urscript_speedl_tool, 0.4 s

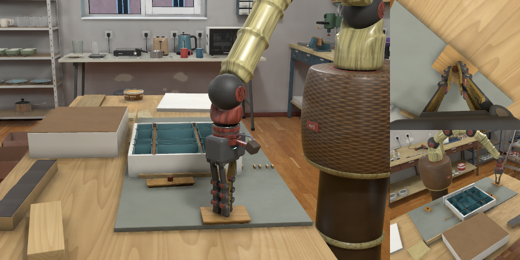R 73 466 1005, 1 100 0, -68 0 -73, 13. Base. Camera 509, 0 27 96, 100 0 0

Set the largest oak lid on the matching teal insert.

speedl(in_tool([-0.011, -0.008, -0.041, -0.01, 0.01, -0.09]), a=5)
rq_move(255)
set_base([0.000, 0.000, 0.000])
